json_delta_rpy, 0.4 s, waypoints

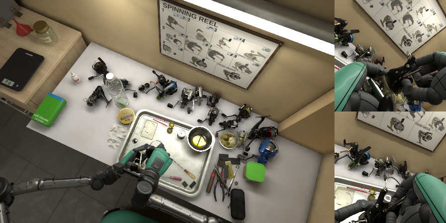R 525 17 198, 24 21 -95, 94 -28 18, 0, tips 16 37 105, 19 56 107, 7 44 68, -10 42 60, -22 41 55. L 499 17 173, 20 -98 -5, -98 -20 0, 75, tips 16 -2 125, 23 -96 125, 5 -89 125, -10 -43 55, -22 -42 51. Base. Camera 399 -78 1039, 34 12 -93, 35 -94 0

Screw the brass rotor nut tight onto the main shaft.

{"right": {"position": {"x": -1.7, "y": -0.2, "z": 0.6}, "rotation": {"roll": 0.3, "pitch": -4.1, "yaw": 10.5}, "grip": 0.02, "thumb": {"thumb_x": 1.0, "thumb_y": -2.5, "thumb_z": 0.0}, "index": {"index_x": 0.0, "index_y": 1.5, "index_z": 0.1}, "middle": {"middle_x": 0.0, "middle_y": 0.1, "middle_z": 0.0}, "ring": {"ring_x": -0.1, "ring_y": 0.2, "ring_z": -1.0}, "little": {"little_x": 1.0, "little_y": 0.1, "little_z": -0.3}}, "left": {"position": {"x": -2.2, "y": -1.9, "z": 0.3}, "rotation": {"roll": 0.3, "pitch": -0.4, "yaw": -0.2}, "grip": 0.63, "thumb": {"thumb_x": 1.5, "thumb_y": -37.8, "thumb_z": -4.0}, "index": {"index_x": -0.9, "index_y": 32.2, "index_z": -1.0}, "middle": {"middle_x": -0.1, "middle_y": 9.7, "middle_z": -0.1}, "ring": {"ring_x": -0.4, "ring_y": 0.0, "ring_z": 0.8}, "little": {"little_x": 0.4, "little_y": 0.0, "little_z": 0.1}}, "base": {"forward": 0.0, "left": -0.1, "turn_left": 0.0}}
